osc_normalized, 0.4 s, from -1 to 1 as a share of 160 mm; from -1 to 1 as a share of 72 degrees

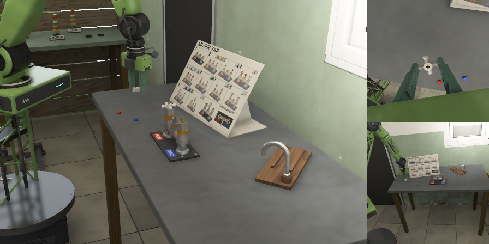R 618 66 55, 0 0 -100, 97 -25 0, 44. Base. Camera 1435 -1300 616, -38 83 -40, 91 42 0

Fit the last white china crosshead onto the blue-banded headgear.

[0.405, -0.375, 0.161, 0.004, 0.003, -0.082, 0.35, 0.000, 0.000, 0.000]
